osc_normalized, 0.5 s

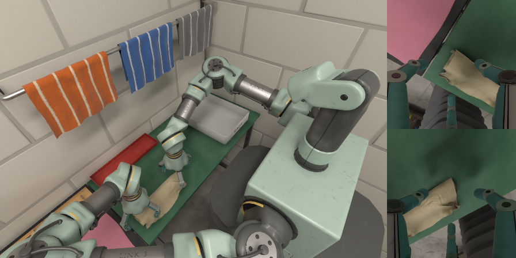R 408 49 880, 2 -5 -100, -90 -44 0, 95, tips 0 -56 147, 48 28 147, -48 28 147. L 404 258 881, 2 3 -100, 90 -43 0, 96, tips 0 56 147, 48 -28 147, -48 -28 147. Base. Camera 49 362 1625, 45 -53 -72, -78 -62 -3

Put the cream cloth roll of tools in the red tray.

[0.025, 0.001, 0.000, -0.029, 0.042, 0.081, -0.34, 0.000, 0.000, 0.000, 0.000, 0.000, 0.000, 0.000, 0.000, 0.000, 0.027, -0.010, 0.005, 0.054, 0.029, -0.092, -0.35, 0.000, 0.000, 0.000, 0.000, 0.000, 0.000, 0.000, 0.000, 0.000, 0.000, 0.000, 0.000]
